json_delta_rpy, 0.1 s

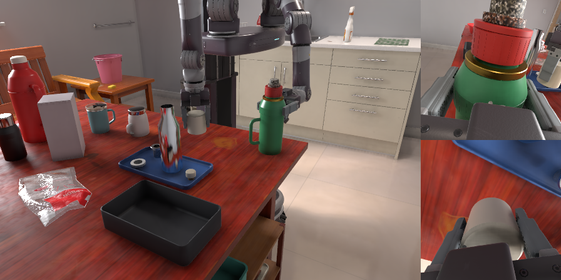R 170 -469 860, 0 1 -100, -69 -72 0, 68. L 359 -282 907, 3 -100 0, -100 -3 0, 90. Base. Camera 894 -1173 1252, -62 66 -41, 74 67 -3

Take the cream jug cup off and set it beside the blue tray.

{"right": {"position": {"x": -16.2, "y": -5.0, "z": -13.7}, "rotation": {"roll": 0.0, "pitch": 0.1, "yaw": -8.9}, "grip": 0.61}, "left": {"grip": 0.84}}
